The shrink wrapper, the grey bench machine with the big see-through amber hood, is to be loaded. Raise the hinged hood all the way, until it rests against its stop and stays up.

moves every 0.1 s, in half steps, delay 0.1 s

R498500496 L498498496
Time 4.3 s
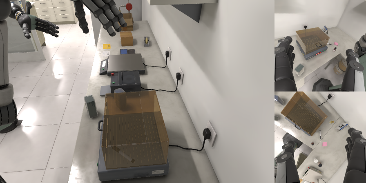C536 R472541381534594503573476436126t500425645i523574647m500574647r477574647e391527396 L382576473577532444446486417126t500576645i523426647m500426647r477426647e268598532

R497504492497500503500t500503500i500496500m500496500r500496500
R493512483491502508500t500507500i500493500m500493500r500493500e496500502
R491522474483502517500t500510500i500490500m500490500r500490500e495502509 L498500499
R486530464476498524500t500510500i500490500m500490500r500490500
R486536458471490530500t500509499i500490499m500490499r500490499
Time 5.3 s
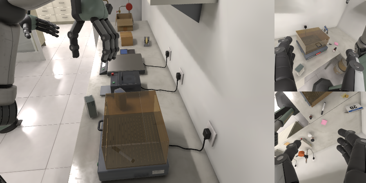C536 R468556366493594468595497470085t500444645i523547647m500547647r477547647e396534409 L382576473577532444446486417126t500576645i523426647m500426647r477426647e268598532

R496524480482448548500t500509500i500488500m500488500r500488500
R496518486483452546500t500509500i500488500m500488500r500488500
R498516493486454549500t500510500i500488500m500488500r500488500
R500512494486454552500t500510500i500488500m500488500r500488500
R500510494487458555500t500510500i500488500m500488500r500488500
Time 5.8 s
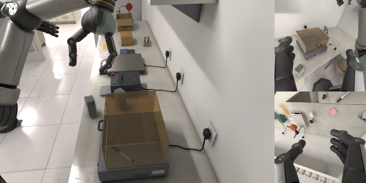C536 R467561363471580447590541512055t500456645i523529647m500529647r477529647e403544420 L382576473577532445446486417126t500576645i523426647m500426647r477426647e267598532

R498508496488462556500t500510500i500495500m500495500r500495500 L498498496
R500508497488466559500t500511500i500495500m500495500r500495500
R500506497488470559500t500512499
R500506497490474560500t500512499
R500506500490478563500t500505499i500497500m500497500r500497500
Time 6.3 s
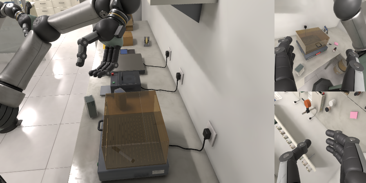C536 R467562362453551428548583528032t500471645i523521647m500521647r477521647e412561431 L382576473577532444446486417126t500576645i523426647m500426647r477426647e267598532

R498506499490482563500t500513496i500493498m500493498r500493498
R500506497491484564500t500502500i500501500m500501500r500501500
R498506496494486564500t500501500i500501500m500501500r500501500e530582521
R497508497494490564500t500499502i500503501m500503501r500503501
R496512499494490564500
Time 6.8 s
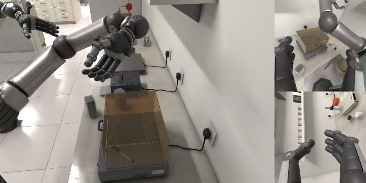C536 R467563362444514418487596525025t500477644i523520646m500520646r477520646e421584438 L382576473577532444446486417126t500576645i523426647m500426647r477426647e267598532

R494516500494492564500
R492520501496490563500i500501500m500501500r500501500
R490526502496490563500
R485532505495488560500
R482540508495486557500
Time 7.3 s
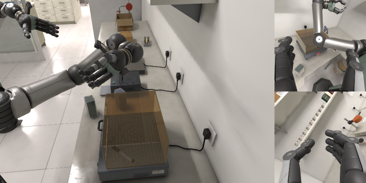C536 R465568364452482414438576518026t500477645i523521647m500521647r477521647e425614439 L382576473577532444446486417126t500576645i523426647m500426647r477426647e267598532

R478546513494484556500
R476548516492482554500
R474554517489480555500
R472558520486480552500
R469564523484480552500
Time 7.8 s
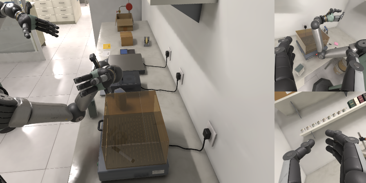C536 R460581368484457411406535500026t500477645i523521647m500521647r477521647e417660423 L382576473577532444446486417126t500576645i523426647m500426647r477426647e267598532

R469568526482480551500e399602424
R469570526479480548500
R468572528475480547500e388576410
R466576529473480546500e387562401
R466578529473478543500e384544399
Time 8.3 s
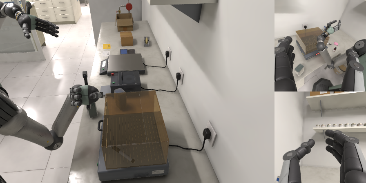C536 R452602378529441424404482477026t500477645i523521647m500521647r477521647e382691396 L382576473577532444446486417126t500576645i523426647m500426647r477426647e268598532

R466580529472478542500e381526399
R467582532470480540500e384510399
R468584533469478539500e393496398
R471586536468476536500e404486397
R471586536468476536500e418476402
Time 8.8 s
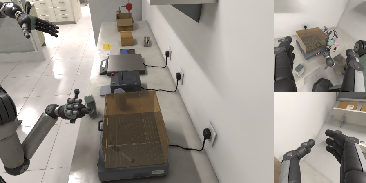C536 R443625388565441452425441470026t500477645i523521647m500521647r477521647e351693367 L382576473577532444446486417126t500576645i523426647m500426647r477426647e268598532

R474586536468478536500
R477588536468476533500
R478588537468476533500
R482586535470476535500
R487588536470476537500
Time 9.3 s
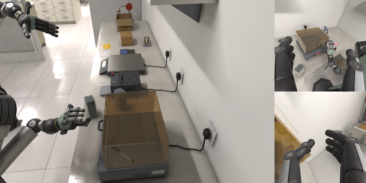C536 R437649400589458485455413479026t500477645i523521647m500521647r477521647e337683344 L382576473577532444446486417126t500576645i523426647m500426647r477426647e268598532

R492582533471478536500
R495570527474482533500
R500556521478484528500
R502542515483488522500
R503528508488492516500
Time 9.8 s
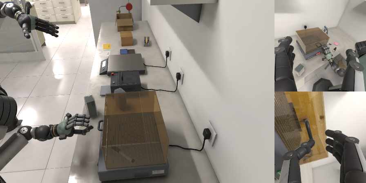C536 R436667407598482506482402494026t500477645i523521647m500521647r477521647e334679335 L382576473577532444446486417126t500576645i523426647m500426647r477426647e268598532

R503518505492494512500
R502510501495496506500
hold
R501500496
hold
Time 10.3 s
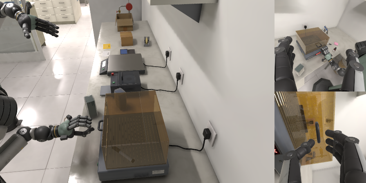C536 R437671409599489510489401499026t500477645i523521647m500521647r477521647e335678333 L382576473577532444446486417126t500576645i523426647m500426647r477426647e268598532

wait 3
R500498494
hold
hold
R503500497500500503500
R513500501500502506500
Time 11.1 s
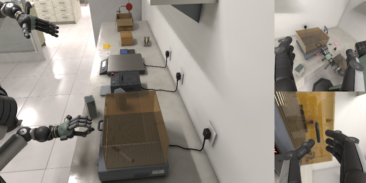C536 R437671409599490510490401499026t500477645i523521647m500521647r477521647e335678333 L382576473577532444446486417126t500576645i523426647m500426647r477426647e268598532

R524502503501502508500
R531502504499502510500
R534502503501502508500
R531500501500502506500
R524500500t500502500i500498500m500498500r500498500
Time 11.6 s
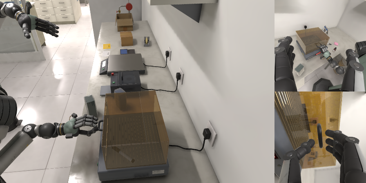C536 R444672410600496508497400499026t500477645i523521647m500521647r477521647e337682338 L382576473577532444446486417126t500576645i523426647m500426647r477426647e268598532

R515498498t500505500i500495500m500495500r500495500
R510498498t500505500
R507498498t500505500i500495500m500495500r500495500
Rt500505500i500495500m500495500r500495500
R503500497t500505500i500495500m500495500r500495500
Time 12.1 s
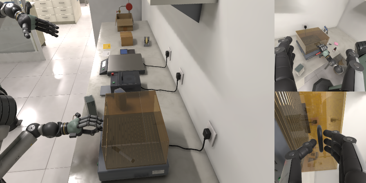C536 R448671410600497508497400500016t500482645i523516647m500516647r477516647e340684341 L382576473577532444446486417126t500576645i523426647m500426647r477426647e268598532

Rt500505500i500495500m500495500r500495500
Rt500505500i500495500m500495500r500498500
Rt500505500i500499500m500495500r500500499
Rt500505500m500499500r500501500
R500500497t500507497i500495498m500496498r500495498
R500496497501500498500t500517491i500488495m500490495r500488496
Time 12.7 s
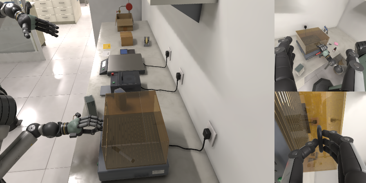C536 R448671410600497508497400500005t500488646i523512647m500511648r477513647e340684341 L382576473577532444446486417126t500576645i523426647m500426647r477426647e268598532

R503490497501502496500t500526484i500482492m500483492r500482493
R505476497502504491500t500527483
R508460497501506487500t500527483
R515442498502510483500e525520532
R524426500505512483500
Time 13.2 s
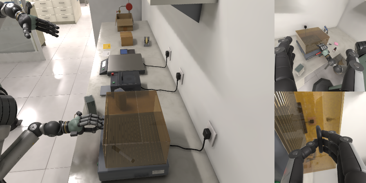C536 R450666410599490505490401500000t500491644i523508646m500508646r477510646e343686345 L382576473577532444446486417126t500576645i523426647m500426647r477426647e268598532

R537410500505512486500i500486494r500484493
R545404500504512490500
R554406499503512497500
R561408500502510504500t500523486i500488495m500485493r500482491
R567412500501506511500
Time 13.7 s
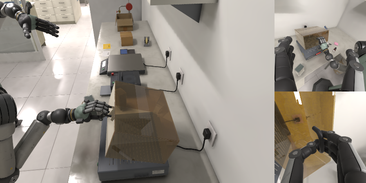C536 R463643412598482494482402499000t500494642i523505645m500507646r477510647e357694368 L382576473577532444446486417126t500576645i523426647m500426647r477426647e268598532

R572416499500506516500t500521488i500492497r500482491e595496650
R575426499500504521500e622478649
R577432501499502526500e636456648
R581438499499500528500e618426659
R581446499501500530500e587398664
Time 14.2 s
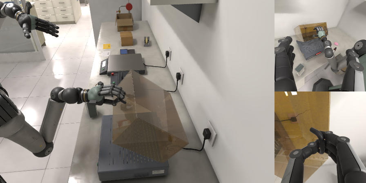C536 R484624414600500491500400501000t500496641i523501643m500504644r477508646e386686407 L382576474577532445446486417126t500576645i523426647m500426647r477426647e267598532

R582452500501500533500i500497499r500483492e586376650
R587458501499498534500r500482491e593362621
R595462501500496537500m500487494e586342608
R598468501500494540500e571328592
R601476500500494540500t500518490e568326562
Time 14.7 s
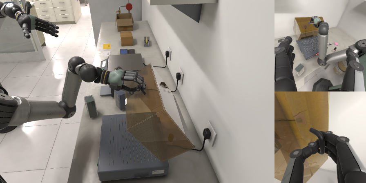C536 R505614415596527491527404503000t500496641i523501643m500507646r477508645e404657434 L382576474577532445446486417126t500576645i523426647m500426647r477426647e267598532

R602482502501494538500t500519488i500495497r500487494e566340531
R605490502502494537500e566340507
R609498503504492535500i500495497m500484492e567344484
R605504502504492532500r500489495e566358464 Le506502500
R595510501505494525500t500518489i500495497e565378450
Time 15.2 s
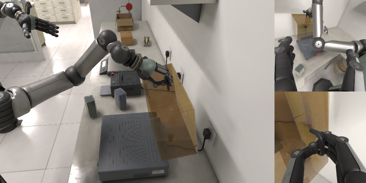C536 R533612417581558496558419505000t500499640i523498642m500509647r477503644e422614441 L382576474577532445446486417126t500576645i523426647m500426647r477426647e267598532

R582512500505494518500r500491496e554406444
R567512500505494512500i500495497e550432443
R552510498505496510500t500510494i500497498m500490496r500496498
R540508497505496507500t500501500i500499500m500499500r500501500
R530504497t500499500i500501500m500499500
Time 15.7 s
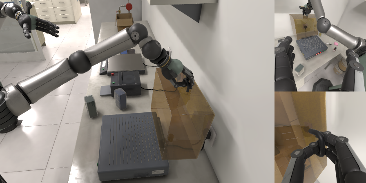C536 R554617419570572502572430506000t500499640i523497642m500510647r477501643e436592427 L382576473577532445446486417126t500576645i523426647m500426647r477426647e267598532

R522502496503498500500t500499500m500500499r500502501
R514500496t500499499i500502500m500500499r500503500
R505496497503500500500i500502500m500501499r500503500
R501494496t500496499i500506500m500504499r500505500
R498490496t500488502i500514503m500507500r500511502
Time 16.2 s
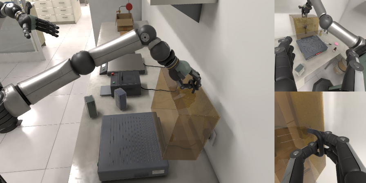C536 R560619419568573504573432506000t500496641i523499642m500512647r477503643e441589421 L382576473577532444446486417126t500576645i523426647m500426647r477426647e267598532

R498488496t500482503i500517504m500508500r500513503
Rt500481503i500514503r500511502
Rt500487502i500509502r500507502
Rt500496501i500505501m500501500r500504501
Ri500503501
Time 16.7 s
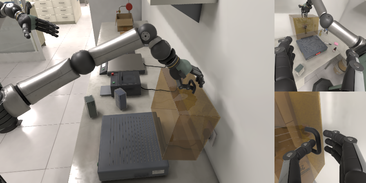C536 R560617419569573505572431505024t500478644i523518646m500520646r477518646e441588419 L382576473577532444446486417126t500576645i523426647m500426647r477426647e267598532

R493498499t500497501i500503500m500501500r500503500
R486490498t500496502i500503500
R473474498t500493502i500505500m500504500r500505500
R460456497t500491501i500507500m500507500r500507500
R450438493t500497500i500503500m500504500r500504500e476458516
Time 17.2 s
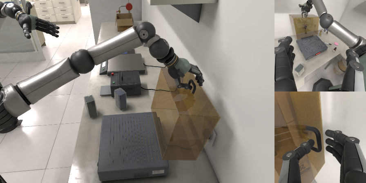C536 R558615419568573505573431505028t500476645i523522646m500521646r477521646e440587421 L383576473577532444446486417126t500576645i523426647m500426647r477426647e267598532

R446422492t500496499i500505500m500505500r500505500e464434511
R446418492t500495499i500507500m500507500r500507500e461426505
R453422493499500502500t500491500i500510500m500509500r500509500e464430495
R464436495t500489500i500511500m500511500r500511500e472440489
R477454496t500488500i500511500m500511500r500511500e478454489
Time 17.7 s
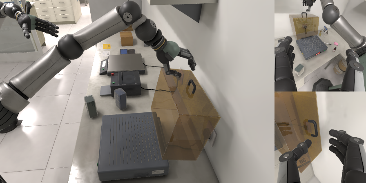C536 R545596418569573505572431506046t500468645i523531646m500531647r477531646e430572425 L382576473577532444446486417126t500576645i523426647m500426647r477426647e267598532

R488474495t500488500i500512500m500512500r500512500e488472492
R494488498t500488500i500512500m500512500r500512500
Rt500487500i500512500m500512500r500512500
Rt500487500i500512500m500512500r500512500
Rt500487500i500511500m500512500r500512500
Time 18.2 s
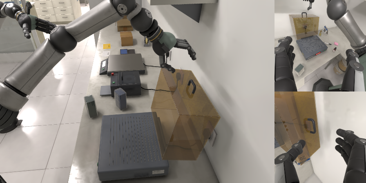C536 R542589418568573504573432506083t500449645i523550647m500550647r477550647e426565423 L382576473577532444446486417126t500576645i523426647m500426647r477426647e267598532

R495498496t500487500i500511500m500512500r500512500
Rt500487500i500511500m500511500r500511500
Rt500488500i500511500m500511500r500511500
Rt500489500i500508501m500508500r500511500
Rt500494501i500508500m500507500
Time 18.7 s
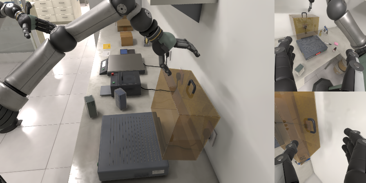C536 R541589417568573504573432506116t500433645i523566647m500567647r477567647e426565424 L382576473577532444446486417126t500576645i523426647m500426647r477426647e267598532

Rt500495500
hold
hold
hold
hold
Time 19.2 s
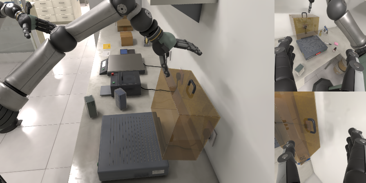C536 R542589418568573504573432506126t500425645i523574647m500574647r477574647e426565424 L382576473577532444446486417126t500576645i523426647m500426647r477426647e267598532

hold
hold
hold
hold
hold
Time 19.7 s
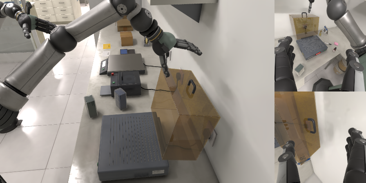C536 R542589418568573504573432506126t500424645i523574647m500574647r477574647e426565424 L382576473577532444446486417126t500576645i523426647m500426647r477426647e267598532

done
